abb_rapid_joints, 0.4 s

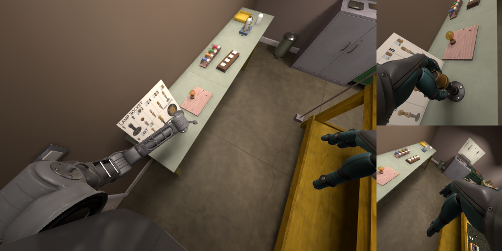R joints 104 60 -69 131 82 -98 69, 421 -185 1466, 0 0 -100, 100 0 0, 96, tips 15 -12 123, 21 106 124, 4 106 125, -13 107 122. L joints 3 17 -17 99 -16 -80 65, 505 294 981, 0 -1 -100, -70 -71 1, 51, tips 15 -14 125, 24 -80 126, 6 -80 125, -10 -40 66. Torso joints 605. Base. Camera 210 34 1747, 35 24 -91, 57 -82 0
T_ROB_R: MoveAbsJ [104.1,59.7,-69.4,131.4,81.8,-97.9,68.9], vmax, fine, tool0;
T_ROB_R: g_MoveTo 96.0;
T_ROB_R: Set_thumb [14.9,-12.0,123.1];
T_ROB_R: Set_index [21.1,105.7,124.2];
T_ROB_R: Set_middle [3.9,106.3,125.3];
T_ROB_R: Set_ring [-12.6,106.7,121.6];
T_ROB_L: MoveAbsJ [2.9,17.1,-16.7,98.8,-15.8,-80.2,65.3], vmax, fine, tool0;
T_ROB_L: g_MoveTo 51.0;
T_ROB_L: Set_thumb [15.1,-13.8,124.5];
T_ROB_L: Set_index [24.0,-80.1,125.8];
T_ROB_L: Set_middle [6.2,-79.5,125.2];
T_ROB_L: Set_ring [-9.8,-40.0,66.1];
Set_torso [604.8];
Set_base [0.0,0.0,0.0];

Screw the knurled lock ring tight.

T_ROB_R: MoveAbsJ [104.1,59.8,-69.4,131.3,81.9,-97.9,68.9], vmax, fine, tool0;
T_ROB_L: MoveAbsJ [8.0,12.5,-18.3,93.0,-22.3,-91.7,80.3], vmax, fine, tool0;
T_ROB_L: g_MoveTo 50.9;
T_ROB_L: Set_thumb [15.0,-13.9,124.5];
T_ROB_L: Set_index [24.0,-80.5,125.8];
T_ROB_L: Set_middle [6.2,-79.4,125.2];
T_ROB_L: Set_ring [-9.8,-40.0,65.6];
Set_base [0.0,-0.1,0.0];
